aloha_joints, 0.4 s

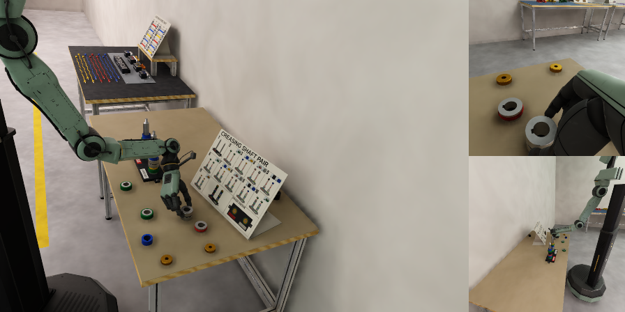R joints -46 19 60 -44 -98 159, 533 211 41, 51 -10 -85, -17 -98 1, 33, tips 20 20 148, 20 92 150, 8 53 90, -14 49 80. Torso joints 787. Base. Camera 743 -841 947, -4 86 -51, 98 12 13
[-0.810, 0.325, 1.050, -0.760, -1.708, 2.767, 0.29, 0.020, 0.020, 0.148, 0.020, 0.092, 0.150, 0.008, 0.053, 0.090, -0.014, 0.049, 0.080, 0.787, 0.000, 0.000, 0.000]

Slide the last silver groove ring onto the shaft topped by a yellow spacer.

[-0.804, 0.333, 1.028, -0.758, -1.691, 2.772, 0.23, 0.020, 0.024, 0.148, 0.020, 0.087, 0.150, 0.008, 0.053, 0.089, -0.014, 0.048, 0.080, 0.787, 0.000, 0.000, 0.000]
